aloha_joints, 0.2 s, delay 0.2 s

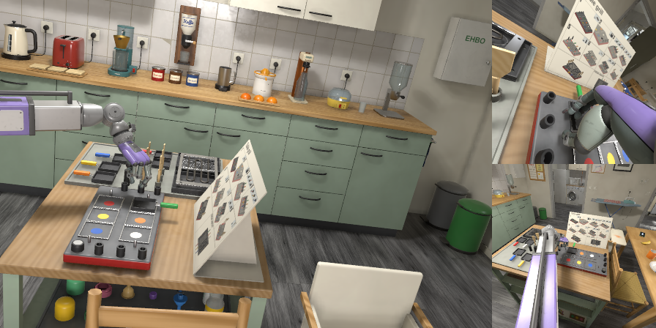R joints -9 92 112 -33 -71 58, 723 15 944, -1 -4 -100, 71 -71 2, 29, tips 15 25 122, 24 69 123, 6 70 123, -8 31 78, -18 32 70. Torso joints 622. Base. Camera 496 -1395 1580, 36 87 -34, 93 -33 17
[-0.154, 1.606, 0.112, -0.577, -1.248, 1.014, 0.31, 0.015, 0.025, 0.122, 0.024, 0.069, 0.123, 0.006, 0.070, 0.123, -0.008, 0.031, 0.078, -0.018, 0.032, 0.070, 0.622, 0.000, 0.000, 0.000]

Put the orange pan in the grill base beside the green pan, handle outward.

[-0.157, 1.614, 0.049, -0.315, -1.030, 0.494, 0.31, 0.015, 0.025, 0.122, 0.024, 0.069, 0.123, 0.006, 0.069, 0.122, -0.009, 0.031, 0.077, -0.018, 0.032, 0.071, 0.622, 0.000, 0.000, 0.000]
